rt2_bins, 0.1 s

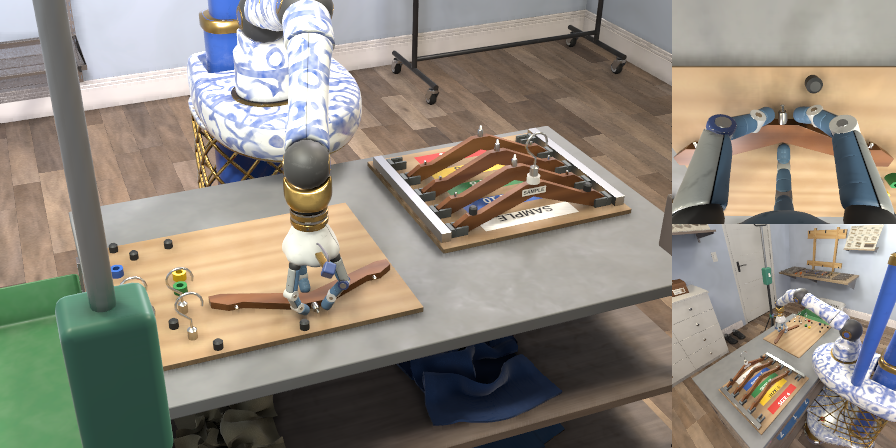R 654 -103 28, 0 1 -100, -50 -86 -1, 42, tips 0 -21 146, 18 11 146, -39 22 146. Base. Camera 1868 -476 921, -82 28 -51, 33 94 -2

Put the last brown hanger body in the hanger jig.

0 128 128 128 128 128 128 179 128 128 128 128 128 128 128 128 128 128 128 128
